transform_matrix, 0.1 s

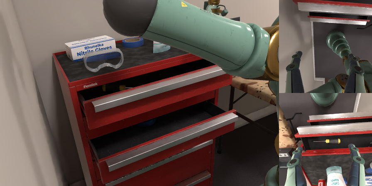R 402 -8 458, 12 0 -99, 0 100 0, 83, tips 0 -50 96, 0 49 97. L 268 280 563, 0 0 -100, 0 -100 0, 83, tips 0 50 96, 0 -49 97. Camera -247 558 651, 83 -35 -44, -43 -90 -9
right matrix: -0.993 0.001 0.119 0.402 0.000 1.000 -0.004 -0.008 -0.119 -0.004 -0.993 0.458; gripper: 0.083; thumb: 0.000 -0.050 0.096; index: 0.000 0.049 0.097
left matrix: 1.000 -0.002 -0.002 0.268 -0.002 -1.000 -0.001 0.280 -0.002 0.001 -1.000 0.563; gripper: 0.083; thumb: 0.000 0.050 0.096; index: 0.000 -0.049 0.097

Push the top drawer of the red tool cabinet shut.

right matrix: -0.964 0.001 0.267 0.381 0.000 1.000 -0.004 0.001 -0.267 -0.004 -0.964 0.418
left matrix: 1.000 -0.002 -0.001 0.268 -0.002 -1.000 0.000 0.280 -0.001 0.000 -1.000 0.563
